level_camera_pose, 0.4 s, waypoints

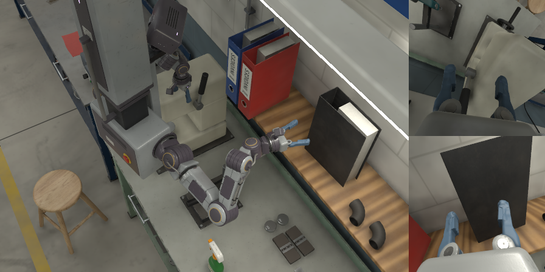R 321 1262 953, 94 -5 35, 35 0 -94, 72. L -100 1506 1345, 0 100 0, -68 0 74, 72. Base. Camera 2021, 0 80 60, 100 0 0
R580815488594495535535500406072 L475876586500600500432500574072 B500500500

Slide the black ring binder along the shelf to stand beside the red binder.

R585813493597495524524500403072
